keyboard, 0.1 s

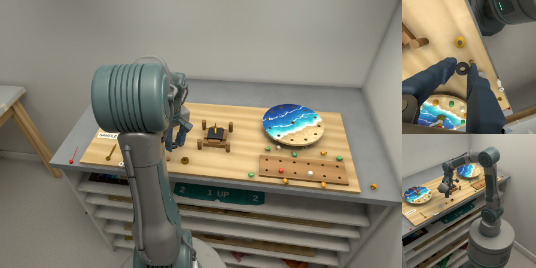R -143 711 658, -13 99 -5, -81 -14 -56, 27. Base. Camera 789, -4 71 71, 100 5 0

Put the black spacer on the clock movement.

> d21 r11 w11 e2 x6
